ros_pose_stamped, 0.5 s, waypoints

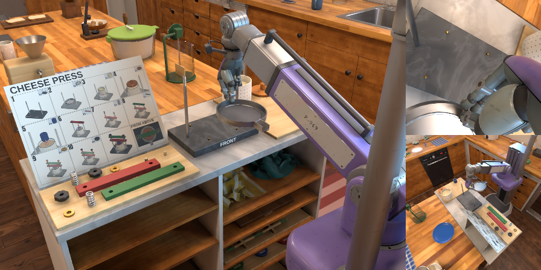R 567 74 159, -50 9 -86, 85 -16 -51, 0, tips 15 38 122, 24 51 120, 7 52 121, -8 29 64, -17 31 56. Camera -383 698 698, 76 -42 -50, -50 -87 -3
pose: {position: {x: 0.5666, y: 0.0736, z: 0.1593}, orientation: {x: -0.740, y: -0.618, z: 0.172, w: 0.201}}
gripper: {position: 0.0000}
thumb: {thumb_x: 0.0152, thumb_y: 0.0385, thumb_z: 0.1220}
index: {index_x: 0.0237, index_y: 0.0509, index_z: 0.1200}
middle: {middle_x: 0.0068, middle_y: 0.0521, middle_z: 0.1214}
ring: {ring_x: -0.0077, ring_y: 0.0289, ring_z: 0.0640}
little: {little_x: -0.0170, little_y: 0.0314, little_z: 0.0560}

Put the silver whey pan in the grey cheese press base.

pose: {position: {x: 0.7005, y: 0.0814, z: 0.1112}, orientation: {x: -0.740, y: -0.617, z: 0.171, w: 0.206}}
thumb: {thumb_x: 0.0191, thumb_y: 0.0673, thumb_z: 0.1061}
index: {index_x: 0.0218, index_y: 0.0446, index_z: 0.1169}
middle: {middle_x: 0.0049, middle_y: 0.0425, middle_z: 0.1172}
ring: {ring_x: -0.0078, ring_y: 0.0292, ring_z: 0.0631}
little: {little_x: -0.0167, little_y: 0.0315, little_z: 0.0565}
